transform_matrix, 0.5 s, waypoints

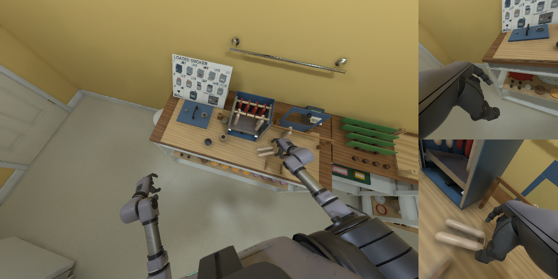R 330 -511 73, 4 10 -99, 94 -33 1, 47, tips 15 4 124, 24 88 126, 5 44 74, -11 40 66, -27 37 59. L 362 237 126, 2 -27 -96, -99 -13 1, 36, tips 15 -11 124, 24 -81 126, 5 -43 74, -11 -40 66, -27 -38 59. Base. Camera 213 -19 935, 34 -12 -93, -33 -94 0
right matrix: 0.328 0.944 0.043 0.330 0.938 -0.331 0.102 -0.511 0.110 0.007 -0.994 0.073; gripper: 0.047; thumb: 0.015 0.004 0.124; index: 0.024 0.088 0.126; middle: 0.005 0.044 0.074; ring: -0.011 0.040 0.066; little: -0.027 0.037 0.059
left matrix: 0.126 -0.992 0.021 0.362 -0.955 -0.127 -0.270 0.237 0.270 0.014 -0.963 0.126; gripper: 0.036; thumb: 0.015 -0.011 0.124; index: 0.024 -0.081 0.126; middle: 0.005 -0.043 0.074; ring: -0.011 -0.040 0.066; little: -0.027 -0.038 0.059
base: 0.000 0.000 0.000

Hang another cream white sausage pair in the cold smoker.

right matrix: 0.328 0.944 0.044 0.332 0.938 -0.331 0.100 -0.507 0.109 0.008 -0.994 0.027; gripper: 0.040; thumb: 0.015 0.009 0.124; index: 0.024 0.082 0.126; little: -0.027 0.038 0.059
left matrix: 0.126 -0.992 0.021 0.362 -0.954 -0.127 -0.270 0.237 0.271 0.014 -0.963 0.126; thumb: 0.015 -0.010 0.124; index: 0.023 -0.081 0.126; ring: -0.011 -0.040 0.065
